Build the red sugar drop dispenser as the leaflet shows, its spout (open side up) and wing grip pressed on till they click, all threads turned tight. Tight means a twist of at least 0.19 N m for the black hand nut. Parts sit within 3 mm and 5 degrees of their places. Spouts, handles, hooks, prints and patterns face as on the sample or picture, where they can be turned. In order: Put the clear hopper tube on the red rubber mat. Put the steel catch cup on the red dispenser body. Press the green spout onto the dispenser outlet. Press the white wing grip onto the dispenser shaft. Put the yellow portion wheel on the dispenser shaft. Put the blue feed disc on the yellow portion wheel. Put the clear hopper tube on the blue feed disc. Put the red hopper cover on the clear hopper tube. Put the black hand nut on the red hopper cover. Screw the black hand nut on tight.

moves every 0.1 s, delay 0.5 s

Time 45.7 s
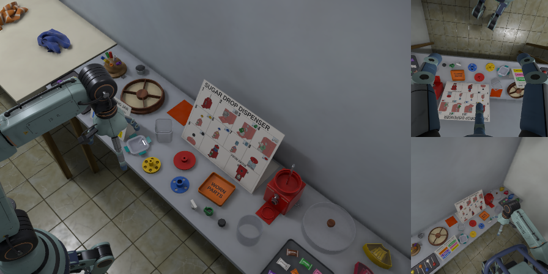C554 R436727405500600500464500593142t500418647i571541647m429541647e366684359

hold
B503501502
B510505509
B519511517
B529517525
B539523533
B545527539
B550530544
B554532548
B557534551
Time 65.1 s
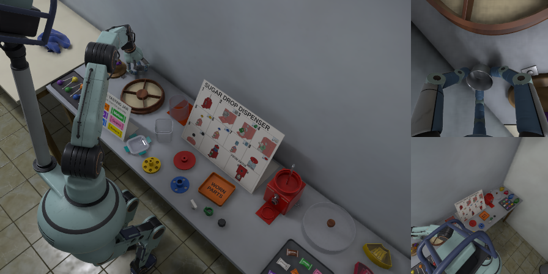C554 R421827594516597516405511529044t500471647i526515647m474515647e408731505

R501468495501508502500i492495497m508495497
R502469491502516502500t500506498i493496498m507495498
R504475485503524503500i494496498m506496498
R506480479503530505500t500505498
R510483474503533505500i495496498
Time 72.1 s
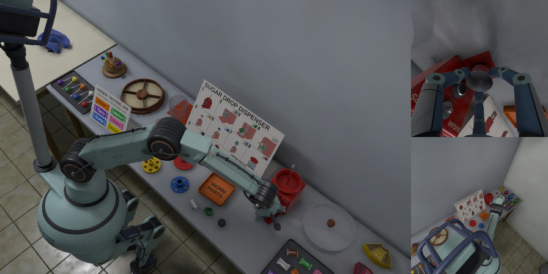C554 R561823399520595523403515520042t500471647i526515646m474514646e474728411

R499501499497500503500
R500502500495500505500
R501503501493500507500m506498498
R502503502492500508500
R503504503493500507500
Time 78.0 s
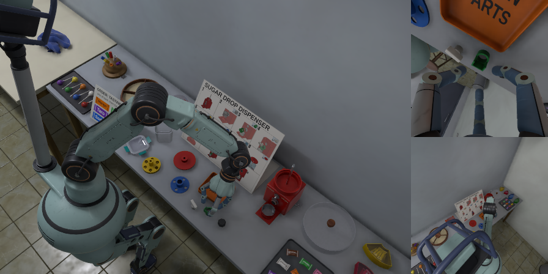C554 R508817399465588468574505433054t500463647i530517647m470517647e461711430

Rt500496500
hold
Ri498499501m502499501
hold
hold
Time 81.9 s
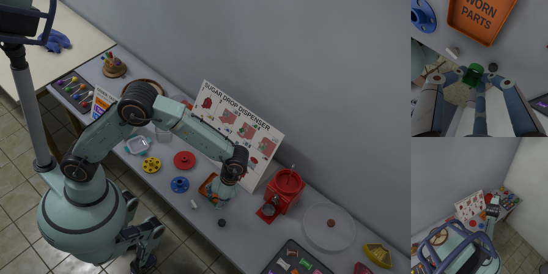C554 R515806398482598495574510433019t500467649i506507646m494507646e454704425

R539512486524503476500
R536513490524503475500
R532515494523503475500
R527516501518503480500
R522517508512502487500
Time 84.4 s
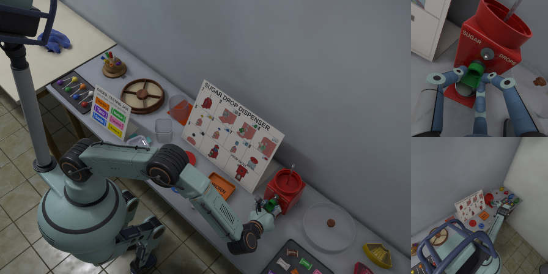C554 R566819399555546570577506436019t500467649i506507646m494507646e474737393

R504500504499500499500
R504500505
R504500506499500499500
R505500507499500499500
R506500508499500499500
R507500510499500499500
R508500512499500499500
R508500512t500510496i498492498m506494497
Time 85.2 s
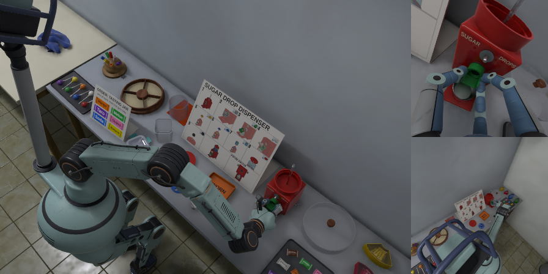C554 R567819400555547569577504436018t500467649i506507646m494507646e475737394

Rt500515493i497488496m509491494
Rt500519491i497485495m513488492
Rt500525489i498481494m514486490
R504501508t500530487i497481494m514485489
R502501506501500501500t500531487i496480494m514484487
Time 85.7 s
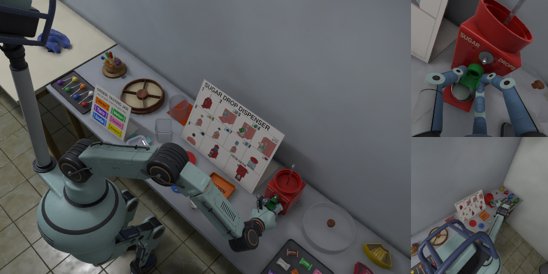C554 R567819400555547569577502436018t500466649i505507645m492506646e475737395

R499501502502500502500
R497501499502500502500
R496501497502499502500
R496501498502499502500
hold
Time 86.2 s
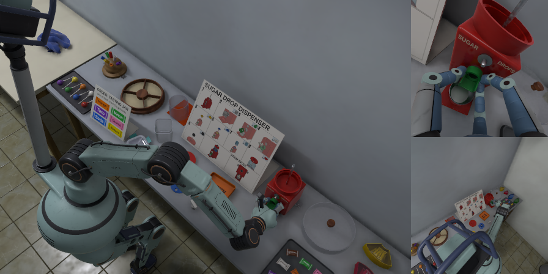C554 R568819401556547568577501436018t500465647i503506644m492506646e475737395

hold
Rt500503500i499497499m502497499
Rt500499500i501500500m499500500
Rt500498500i503501500m497501500
Rt500497499i504501499m496501499
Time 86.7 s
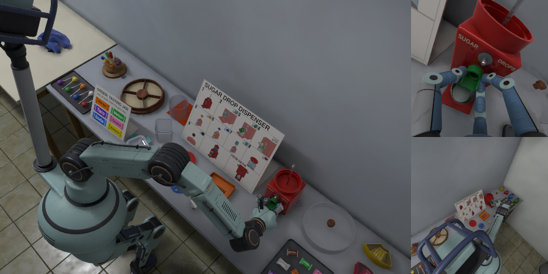C554 R568819401555546569577505436018t500466647i505507646m493507646e475738395

Rt500491499i515506499m484506499
Rt500488499i528512499m472512499
Rt500493500i525511500m473512499
Rt500501500i514506501m481508500
R501500500t500507500i510504502
R502498501t500509500i509503503m501499501
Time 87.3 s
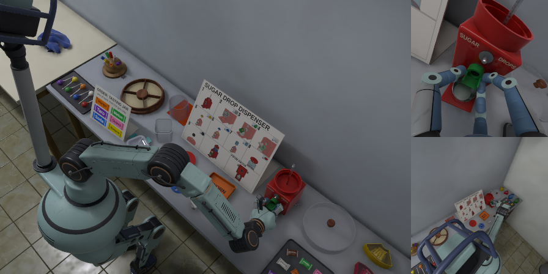C554 R567819400555547570577505436025t500463647i508509646m491509646e475738394

R499495499i510504503m504498501
R495491495i511504503m505497501
R489484489i511504503
R482477482i506502501
R479474478i498499500
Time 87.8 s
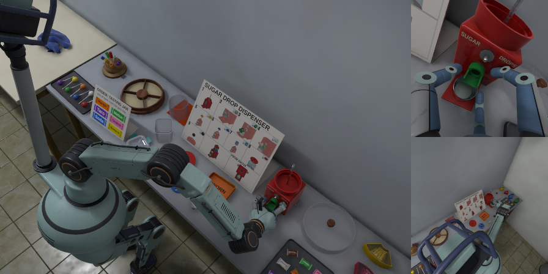C554 R566819400554547570577506436061t500457646i527516644m464521645e475738394

R480476480i494498499
R486483486
hold
R499499499
hold
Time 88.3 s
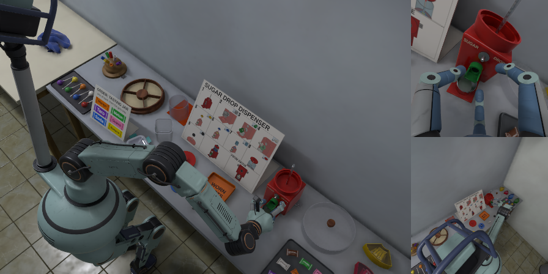C554 R562813395554547570577505436061t500463646i538520648m468518646e471732392

hold
R492500503496496500500t500510500i491495500m508495500
R482501506490492501500t500508498i489494497m510494497
R469501510484487502500t500503500i496498500m503498500
R458502514479482502500t500504500i497498500m503498500
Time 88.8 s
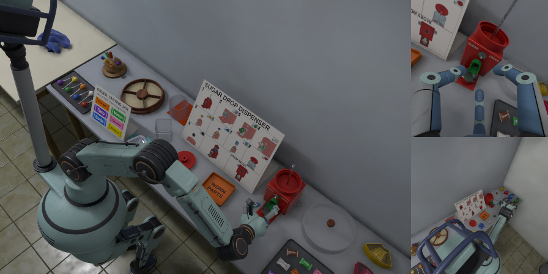C554 R556805389554547570577506436057t500463646i532519647m469518646e467727390

R453503516477478502500t500511497i487492495m513493496
R450503517475477503500t500503501i498499501m502499501
R450503517475477504500t500508497i489493495m511494496
R449503518475476504500t500496502i506503503m495503503
R451504517476476503500
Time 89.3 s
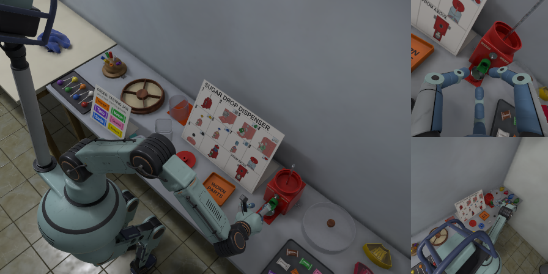C554 R548806391546557568584498445040t500471645i524514645m476514645e464721393

R451504516476476503500
R453504516476476503500i503502501
R455505515476475503500
R461507513477475502500
R469510511479477501500
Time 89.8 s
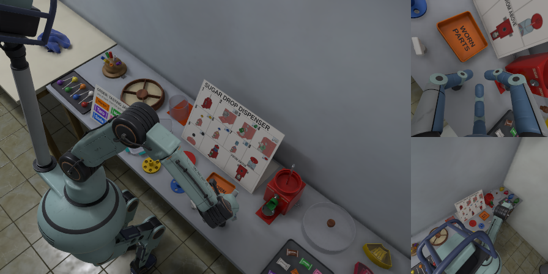C554 R521809399519585550598486487023t500478644i516509644m484509644e452704409

R483516507486485501500
R494521503494493501500
R499516500
hold
hold
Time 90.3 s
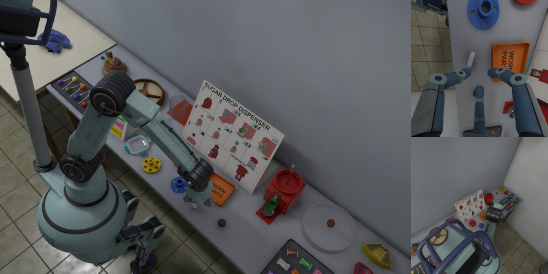C554 R496812406501599513593494536036t500474646i523513647m478513647e436693426

hold
R502506500500501500500
R502513500499502501500
R501515500
R501514500
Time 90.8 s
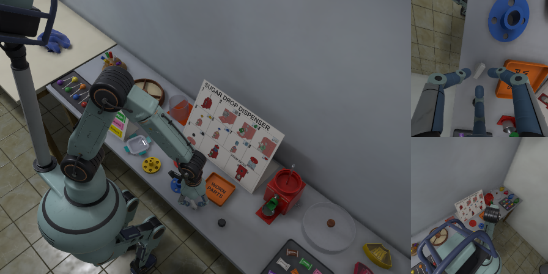C554 R491819407500600500587500549036t500474646i523513647m478513647e436693429

R500511500
R500507500
R500504500
hold
R500500500
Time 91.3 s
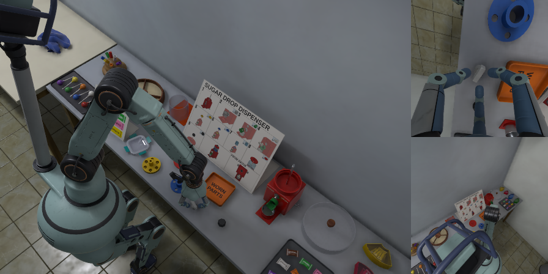C554 R492823407499600500588501548036t500474646i523513647m478513647e440695428

hold
Rt500510500i491495500m509495500
Rt500514501
Rt500515500
hold
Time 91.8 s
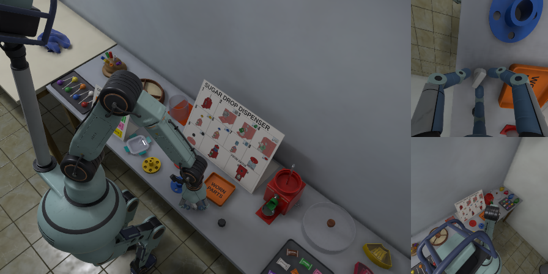C554 R492827407499600500588501548036t500474646i523513647m478513647e442696428

Rt500511498i496497499m504497499
Rt500515496i494494498m506495498
Rt500517494i491492497m507492496
Rt500518491i490488495m508489494
Rt500518489i489485493m509485492
Rt500518487i488482491m510482491
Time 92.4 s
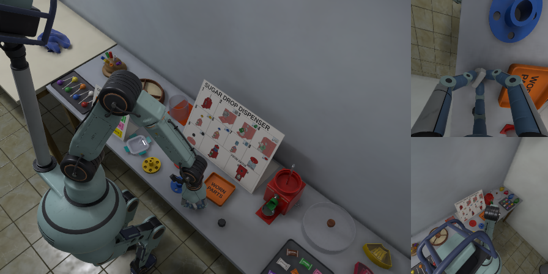C554 R491827407499600499588501548018t500486648i516510647m485510648e442696428

hold
hold
hold
R500487500
R501472500502502501500
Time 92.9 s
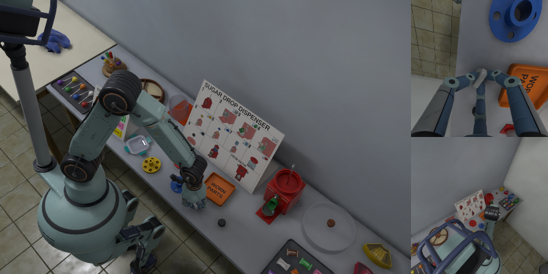C554 R492826407499600499588501548015t500489648i514511648m486511647e442696428

R505460498508511504500
R511457496514521508500
R517464493517526510500
R520473492519527511500
R522482491520526511500
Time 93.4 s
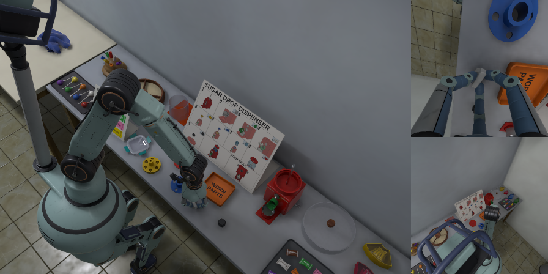C554 R492823407499600500588501548015t500487647i514509648m485508647e441695428

R523488491521526511500
R524493490522526511500
R525496490521526511500
R525498490521525511500
R525499489522525511500
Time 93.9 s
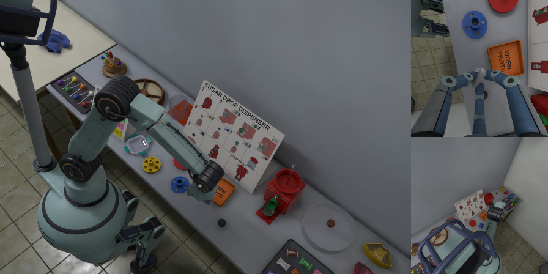C554 R499804405489595530599508510015t500487647i514509648m485508647e441695422

R526500489522525511500
R526501489522525511500
R526502489522525512500
R526502489522524512500
R526502490522523511500
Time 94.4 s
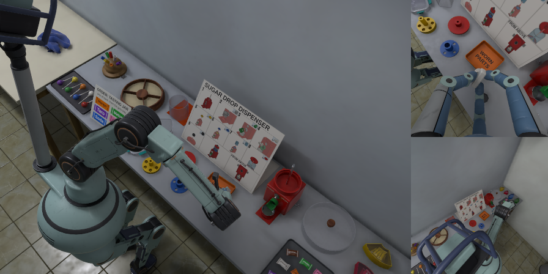C554 R512800401494574567590533471015t500487647i514509648m485508647e455708405

R526502490523524512500
R526502490523524512500
R527502490523523512500
R526502491523523512500
R524503492524523513500
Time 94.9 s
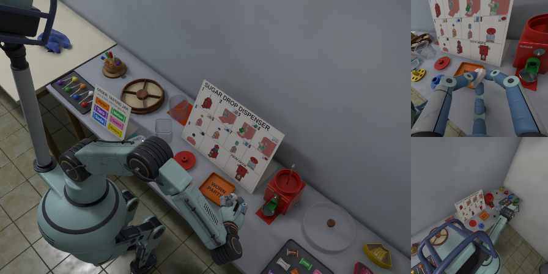C554 R528799396517542589561566456015t500487647i514509648m485508647e463722390

R522504494524522513500
R520505498523521512500
R518509504518516510500
R518512510513511507500
R518514515506506503500
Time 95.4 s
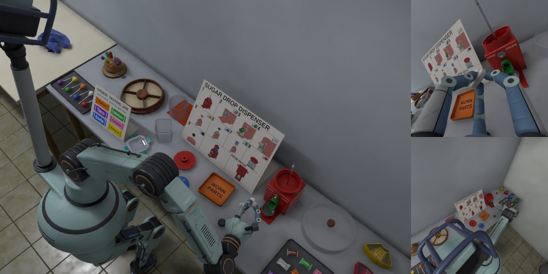C554 R543799391549512586526593472015t500487647i514509648m485508647e467733383

R516513516
R509509510
hold
R500500501
hold
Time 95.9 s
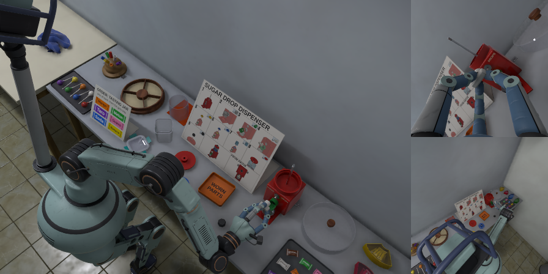C554 R554803392571497570504600501015t500487647i514509648m485508647e470737385

hold
hold
R503504502
R505508505501499500500
R506509506
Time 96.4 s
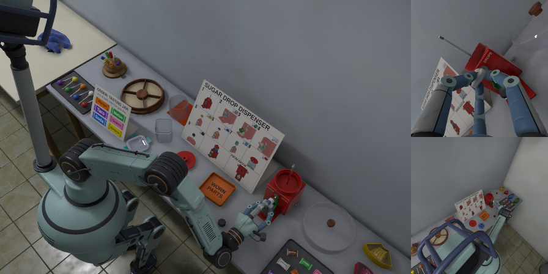C554 R557806395572497569504600501015t500487647i514509648m485508647e473740388

R506507506501499499500
R506504505
R505502505
R504500504
R504500504
hold
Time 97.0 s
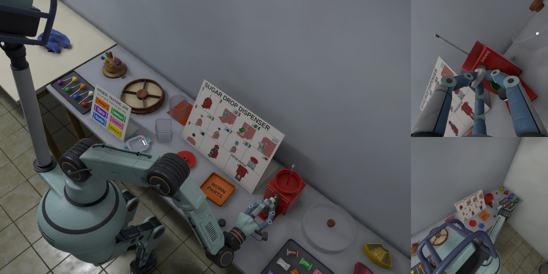C554 R559809397571496570504600502015t500487647i514509648m485508647e475743388

hold
hold
R502500502
R504500504
R505500506
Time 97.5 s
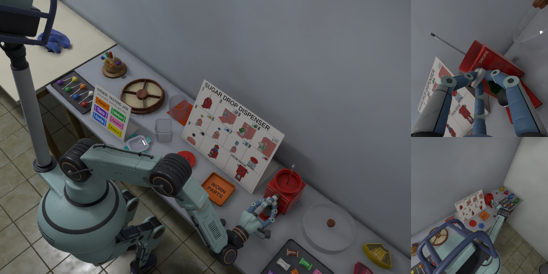C554 R562810400571495570505600502014t500487647i514509648m485508647e476745390

R505500506
R507500508t500505499i500497498m502499500
R509500509t500508499i500496498m503498500
Rt500510498i500494497
R508501508t500511498i499491497m504493499
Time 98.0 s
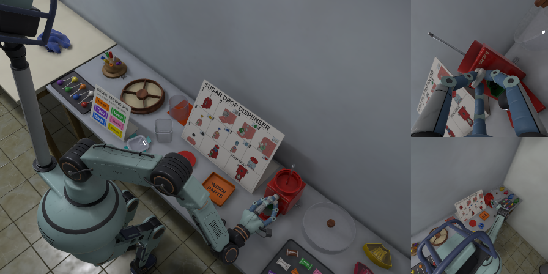C554 R563810401571495570505600502014t500487647i514509648m485508647e477745390

Rt500511497i498487496m504490497
Rt500511496i497483496m505486495
hold
R506502506
R503502503
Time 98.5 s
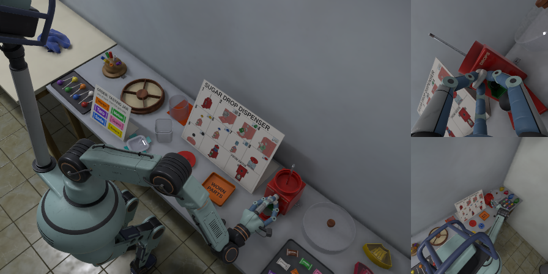C554 R563809401571494570506600503015t500490648i514512647m486512648e477745391

R500501500
R498501498
R498500498499500501500
R498500499
Rt500505495i498497498m501497498
Rt500506493i496495497m501496497
Rt500505495i497496498m501497498
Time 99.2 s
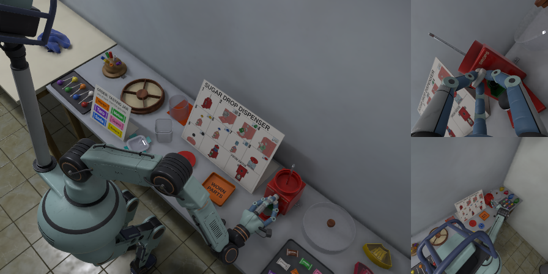C554 R563810400571495571505600503015t500488649i515510648m486510648e477745390

Rt500503500i499498500m500499500
Rt500500502i501500500m499500501
Rt500498502i503501500m497501501
Rt500496500i505502499m495502500
Rt500482498i515507499m485507499
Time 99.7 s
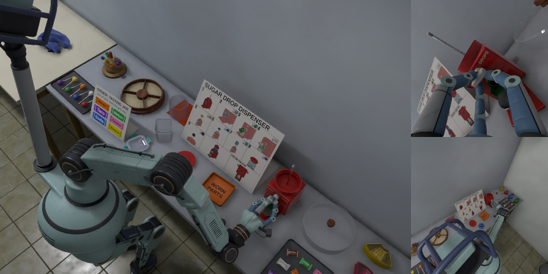C554 R563810401571496571504600502016t500486647i514510647m486509647e476745390

Rt500485498i517507499
Rt500490498i510504499m492503499
Rt500499499i500499500m499500500
Ri495497500m502498500
hold
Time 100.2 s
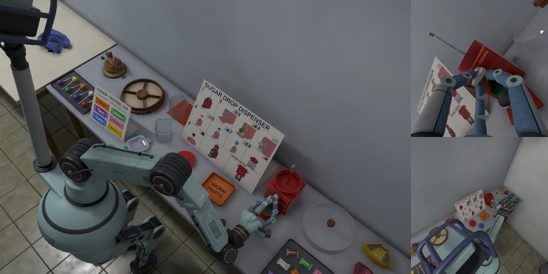C554 R562810400571496570504600502023t500483649i518512647m483511647e476744390

Rt500501500
Rm501500500
hold
R499500499
R495499495
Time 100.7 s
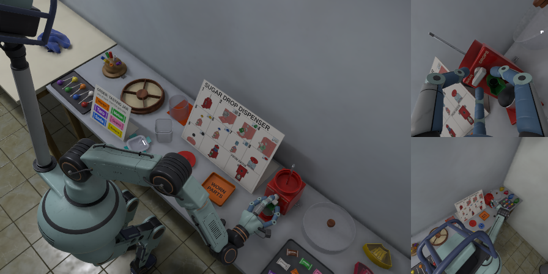C554 R562810400571496570504600502044t500471647i527515647m474515647e476744390

R490496490
R484487484
R480478480
R479470480499498499500
R480466485497495496500
R479475497492489490500
R477487510488482484500
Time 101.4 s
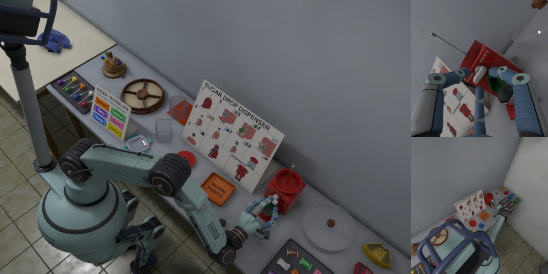C554 R560809398571496570504600502041t500471647i525514646m475515647e475743389

R473494520486478481500
R468497528486477481500
R463498535487476481500
R460499540487475481500
R459500541488476482500
